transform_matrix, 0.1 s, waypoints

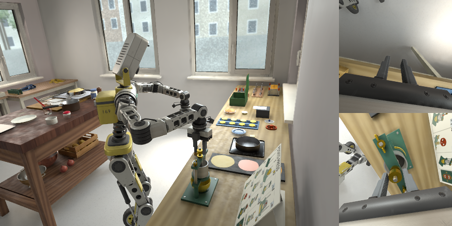R 398 -407 233, 1 0 -100, 73 -69 0, 36. L 450 220 127, 0 0 -100, 52 86 0, 28. Base. Camera 149 -1381 807, 11 93 -35, 99 -14 -6
right matrix: 0.687 0.727 0.007 0.398 0.727 -0.687 0.004 -0.407 0.008 0.003 -1.000 0.233; gripper: 0.036
left matrix: -0.855 0.518 0.004 0.450 0.518 0.855 -0.003 0.220 -0.004 -0.001 -1.000 0.127; gripper: 0.028
base: 0.000 0.000 0.000

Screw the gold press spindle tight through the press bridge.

right matrix: 0.069 0.998 0.012 0.398 0.998 -0.069 0.005 -0.407 0.005 0.011 -1.000 0.233
left matrix: -0.856 0.517 0.004 0.450 0.517 0.856 -0.001 0.221 -0.004 0.001 -1.000 0.127
base: 0.000 0.000 0.001
